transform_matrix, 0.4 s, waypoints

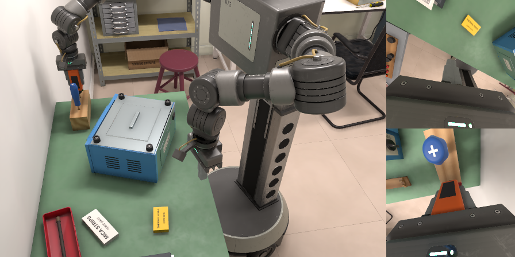R 618 -432 154, 0 0 -100, 94 -34 0, 42. L 470 350 271, 0 0 -100, -5 -100 0, 0. Base. Camera 838 907 1040, -38 -64 -67, -87 50 2
right matrix: 0.335 0.942 -0.004 0.618 0.942 -0.335 0.000 -0.432 -0.001 -0.003 -1.000 0.154; gripper: 0.042
left matrix: 0.999 -0.052 0.003 0.470 -0.052 -0.999 -0.003 0.350 0.003 0.003 -1.000 0.271; gripper: 0.000
base: 0.000 0.000 0.000

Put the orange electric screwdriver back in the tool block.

right matrix: 0.342 0.940 -0.001 0.618 0.940 -0.342 -0.005 -0.431 -0.005 0.001 -1.000 0.155; gripper: 0.070
left matrix: 0.999 -0.052 0.003 0.470 -0.052 -0.999 -0.003 0.351 0.003 0.003 -1.000 0.271
